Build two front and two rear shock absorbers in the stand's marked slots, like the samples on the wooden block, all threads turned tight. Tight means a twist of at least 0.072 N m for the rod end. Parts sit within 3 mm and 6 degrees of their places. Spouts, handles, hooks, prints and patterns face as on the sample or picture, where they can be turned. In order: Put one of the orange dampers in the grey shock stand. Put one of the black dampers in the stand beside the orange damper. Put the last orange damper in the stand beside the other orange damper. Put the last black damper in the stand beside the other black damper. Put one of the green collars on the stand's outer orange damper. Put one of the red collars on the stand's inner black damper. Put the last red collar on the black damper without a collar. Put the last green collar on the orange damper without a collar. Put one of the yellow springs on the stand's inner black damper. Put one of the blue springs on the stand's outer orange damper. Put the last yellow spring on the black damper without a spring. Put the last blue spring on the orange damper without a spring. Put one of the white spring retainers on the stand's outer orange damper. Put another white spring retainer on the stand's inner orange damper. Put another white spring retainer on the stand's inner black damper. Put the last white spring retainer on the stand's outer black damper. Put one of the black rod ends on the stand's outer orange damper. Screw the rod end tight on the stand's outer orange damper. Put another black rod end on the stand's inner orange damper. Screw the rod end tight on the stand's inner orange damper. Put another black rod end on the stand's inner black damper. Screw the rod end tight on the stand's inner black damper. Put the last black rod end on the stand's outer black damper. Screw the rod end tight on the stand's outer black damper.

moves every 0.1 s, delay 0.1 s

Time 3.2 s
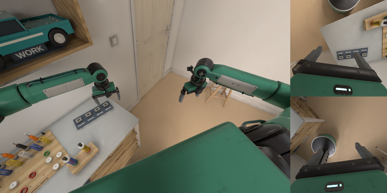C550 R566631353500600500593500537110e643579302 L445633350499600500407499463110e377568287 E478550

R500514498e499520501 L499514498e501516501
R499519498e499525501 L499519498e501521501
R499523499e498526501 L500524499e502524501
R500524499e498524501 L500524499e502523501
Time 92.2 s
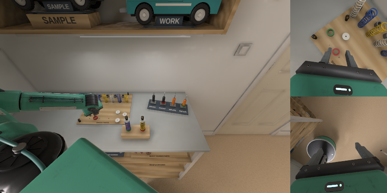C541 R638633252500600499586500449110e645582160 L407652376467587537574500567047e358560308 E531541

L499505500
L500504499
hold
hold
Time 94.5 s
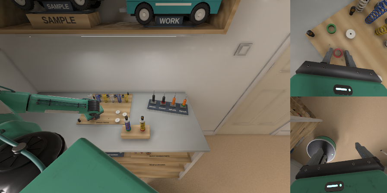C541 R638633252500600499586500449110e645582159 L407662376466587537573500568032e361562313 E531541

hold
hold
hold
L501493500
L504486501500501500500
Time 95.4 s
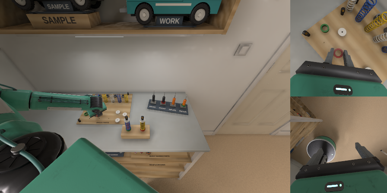C541 R638633252500600500586500449110e645582160 L419655380470587540579500561032e364563318 E531541

L561480521500514500500
L562479522500514500500e530502539
L563478522501514500500e532499538
L563477522501515500500e536498537
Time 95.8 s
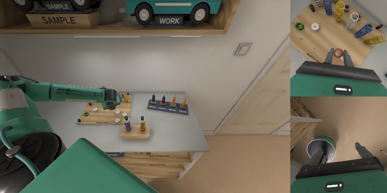C541 R638633252500600500586500449110e645582159 L445646389478587545590500544032e376565333 E531541

L563479521500515499500
L563479521500514499500
L562479521500514500500
L563478521500515500500
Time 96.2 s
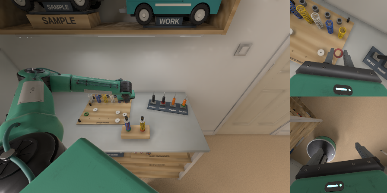C541 R638634252500600499586500449110e645582159 L472638399488587548597500524032e392564347 E531541

L563478521501515499500e544493526
L562478521501514499500e545490524
L560478521500514499500
L557480519500513500500
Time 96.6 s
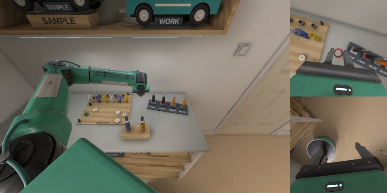C541 R638634252500600499586500449110e644582159 L498629408499587549600500503032e410561357 E531541

L549483516501512500500
L539487513501510499500
L525495509500506499500
L515503505500503499500
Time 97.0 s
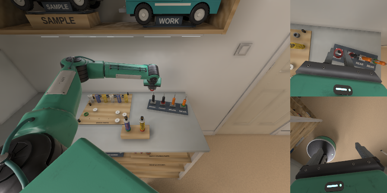C541 R638634251500600500586500449110e644582159 L515624414506587549599500489032e423560361 E531541

L506514502
L501522500501501500500
L498521499
L498514499500500500500
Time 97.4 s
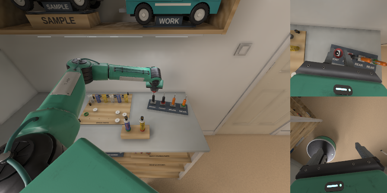C541 R638634251500600500586500449110e644582159 L517631414506586550599500487032e426563362 E531541

L499507499
L499504499
hold
hold
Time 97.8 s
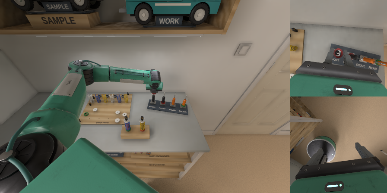C541 R638634251500600500586500449110e644582159 L517634414506587550599500487032e426564362 E531541

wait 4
L498499499
hold
hold
hold
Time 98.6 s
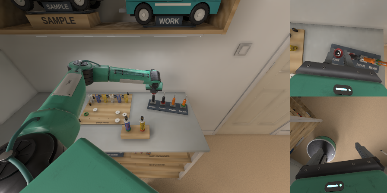C541 R638634251500600500586500449110e644582159 L517633414506587550599500487032e426564362 E531541

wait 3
L499505500
L499512500e505503501
L499518499
L499519499
L499521499
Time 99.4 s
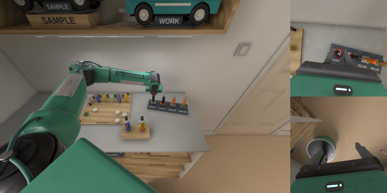C541 R638634251500600500586500449110e644582159 L517639414506587550599500487032e427566362 E531541

L498521499
L499520499
L499520499
L499519499
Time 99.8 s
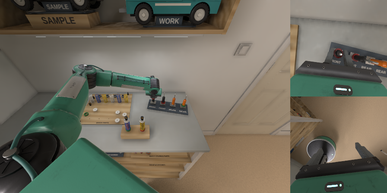C541 R638634251500600500586500449110e644582159 L517648414506587550599500487032e429571362 E531541

L499516499
L499511500
L499506499
L499503499
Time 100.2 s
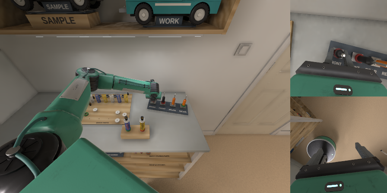C541 R638634251500600500586500449110e644582159 L517655415506587550599500488032e430574362 E531541

hold
hold
L499500499500500500515
hold
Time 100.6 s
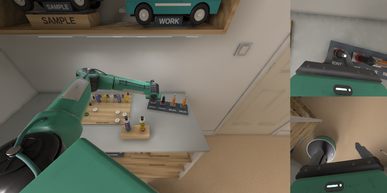C541 R638634252500600500586500449110e644582159 L517655414506587550599500488040e430574362 E531541

L499500500
hold
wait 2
L499492495
L497484491
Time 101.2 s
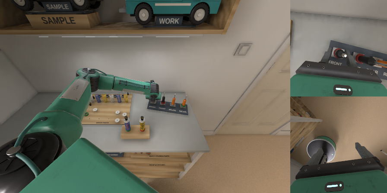C541 R638634251500600500586500449110e644582159 L516655414506587550599500488047e429573362 E531541

L492475486
L483473483e480484497
L469478483
L454488486500499500500
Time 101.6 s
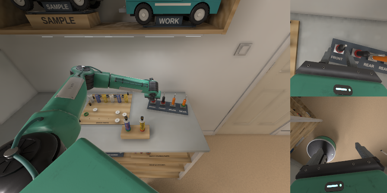C541 R638634251500600500586500449110e644582159 L512645408506586550599500487047e420568360 E531541

L442495488
L435496488499498500500
L432497487
L432497487500499500500
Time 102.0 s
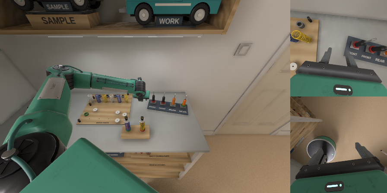C541 R638634251500600500586500449110e644582159 L488643403505587550599500490047e396566349 E531541

L432498487500499500500
L432500487500498500500
L433502488
L434503488500499501500
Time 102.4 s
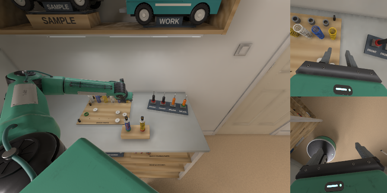C541 R638634252500600500586500449110e645582159 L459643398505587550600499491047e374564331 E531541

L434503487500499501500
L433505487500498500500
L433507487e471495450
L433508488500499500500e475496451
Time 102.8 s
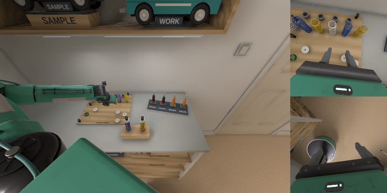C541 R638634252500600500586500449110e645582159 L431645393504587550600500493047e359561310 E531541

L434508487500499500500e479496454
L436508488500498500500e484494458
L440508489e489493465
L448508490e492493472
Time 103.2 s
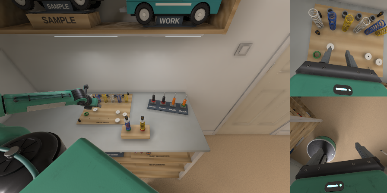C541 R638633252500600500586500449110e645582159 L404649388503587550600499495047e352559292 E531541

L460507492500499500500e495496480
L472507494
L485509496
L495509498
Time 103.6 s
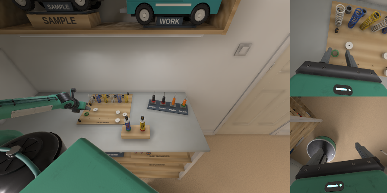C541 R638633252500600499586500449110e645582160 L389653385503587550600499496047e351558286 E531541

L499506499
L500503499
hold
hold
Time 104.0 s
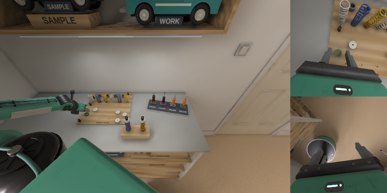C541 R638633252500600499586500449110e645582159 L388655385502587550600499496047e351558287 E531541

hold
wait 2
L502499500
hold
hold
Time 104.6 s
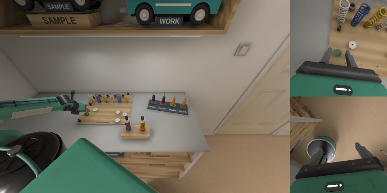C541 R638633252500600499586500449110e645582159 L389655385502587550600500496047e351558288 E531541

hold
L500505499
L501512500
L501515500
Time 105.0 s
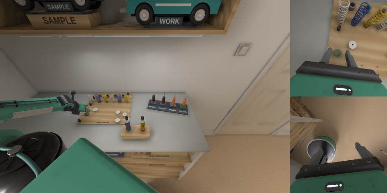C541 R638633252500600500586500449110e645582160 L389658385502587550600500496047e352558289 E531541

L500514499
L500509499
L500504499
hold
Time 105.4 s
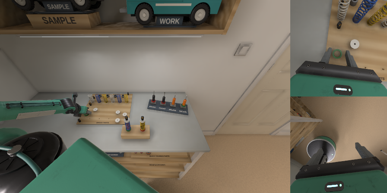C541 R638633252500600500586500449110e645582159 L389662385502587550600500496047e353559292 E531541

hold
L500499499500500500460
L500499499500500500460
L500499499500500500462
hold
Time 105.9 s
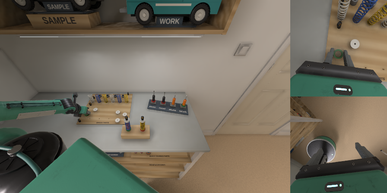C541 R638633252500600499586500449110e645582159 L389662385502587550600500496032e353559292 E531541

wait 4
L501492499
L504485500e498501493
L514483501
L528484503
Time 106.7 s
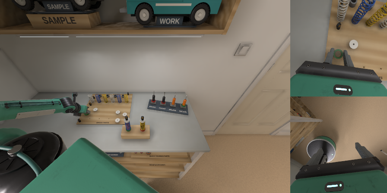C541 R638633252500600499586500449110e645582159 L390659385502587550600500496032e352559290 E531541

L544482505500501501500
L554480506
L561477507500501500500
L562476507
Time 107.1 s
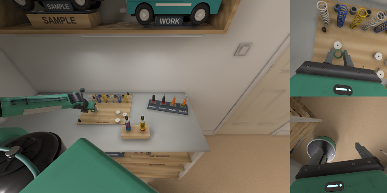C541 R638633252500600499586500449110e645582159 L409651388502587550600500495032e355560300 E531541

L563476507500501500500
L563477507
L563478507500501500500
L563478507500502499500
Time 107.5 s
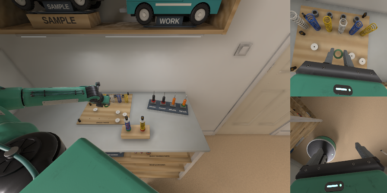C541 R638633252500600499586500449110e645582159 L436641391502587549600500494032e363562317 E531541

L564479507e534500548
L564481507e540497550
L565483507501501500500e546495549
L565484508
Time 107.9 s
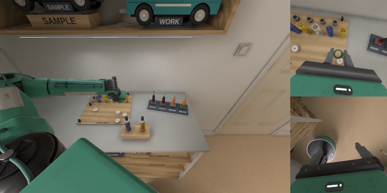C541 R638634252500600499586500449110e645582159 L463633395504587549600500493032e380562337 E531541

L565485507500501500500
L565487507
L565489507500501499500
L565491507501502499500e559496529
